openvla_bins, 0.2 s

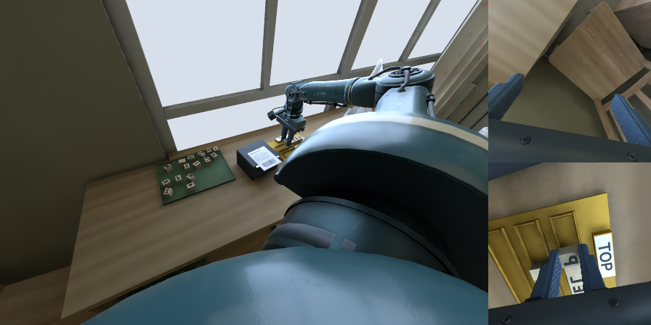R 176 -92 760, -1 71 71, -52 -61 60, 23. L -507 87 263, 0 71 71, -65 54 -54, 110. Base. Head -50 45. Camera 1297, 0 -71 -71

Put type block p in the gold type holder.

129 132 132 128 128 128 0 128 128 128 128 128 128 255 128 128 128 128 128
